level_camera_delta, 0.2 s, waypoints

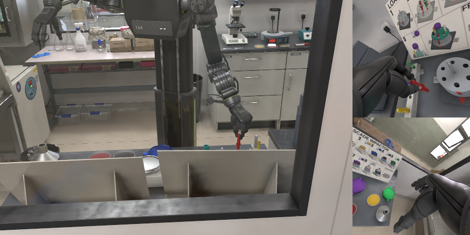R -459 254 1231, 0 100 0, -39 0 -92, 81, tips 13 -10 103, 18 89 104, 3 90 105, -11 90 102, -24 88 86. L 215 597 1108, 0 100 0, -60 0 80, 1, tips 12 -30 104, 14 -49 106, 5 -37 54, -8 -34 49, -18 -33 44. Base. Camera 718, -1 42 91, 100 3 0

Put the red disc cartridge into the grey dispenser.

R500500500500500500500 L445494485500500500499t501488496i502512496m500499499r500499499l500499500
